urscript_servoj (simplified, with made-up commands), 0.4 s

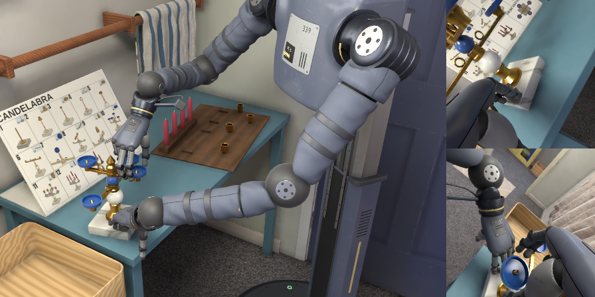R joints 23 37 -38 111 41 -66 4, 491 -135 205, 0 0 -100, 77 64 0, 60, tips 14 9 124, 24 84 125, 6 84 125, -10 41 63, -22 39 56. L joints 31 0 -42 49 67 -46 -77, 527 -69 33, 12 -16 -98, -13 98 -17, 96, tips 15 12 123, 21 -99 126, 4 -106 125, -13 -107 122, -28 -104 102. Torso joints 847. Base. Camera 735 935 882, -36 -79 -49, -91 40 3
right: servoj([0.3943, 0.6403, -0.6556, 1.9296, 0.7218, -1.1590, 0.0634])
right: rq_move(96)
right: set_thumb([0.014, 0.009, 0.124])
right: set_index([0.024, 0.084, 0.125])
right: set_middle([0.006, 0.084, 0.125])
right: set_ring([-0.010, 0.041, 0.063])
right: set_little([-0.022, 0.039, 0.056])
left: servoj([0.5387, 0.0048, -0.7345, 0.8559, 1.1632, -0.8092, -1.3383])
left: rq_move(0)
left: set_thumb([0.015, 0.012, 0.123])
left: set_index([0.021, -0.099, 0.126])
left: set_middle([0.004, -0.106, 0.125])
left: set_ring([-0.013, -0.107, 0.122])
left: set_little([-0.028, -0.104, 0.102])
set_torso([0.847])
set_base([0.000, 0.000, 0.0000])

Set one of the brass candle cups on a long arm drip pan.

right: servoj([0.4091, 0.6438, -0.6502, 1.9423, 0.7338, -1.1808, 0.0701])
right: rq_move(95)
right: set_thumb([0.015, 0.009, 0.124])
right: set_ring([-0.010, 0.040, 0.066])
right: set_little([-0.021, 0.039, 0.059])
left: servoj([0.5413, 0.0032, -0.7399, 0.8451, 1.1536, -0.8101, -1.3335])
left: set_index([0.021, -0.093, 0.127])
left: set_middle([0.004, -0.106, 0.126])
